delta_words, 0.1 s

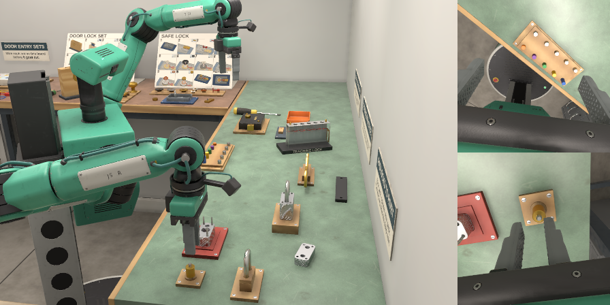R -87 530 822, 0 100 -1, -18 -1 -98, 24. L -8 344 1559, 0 100 0, 36 0 -93, 110. Base. Camera 615, -1 37 93, 100 2 0

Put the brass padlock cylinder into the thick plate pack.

R down 2 near 5 tipaway 0 L right 0 B500500500
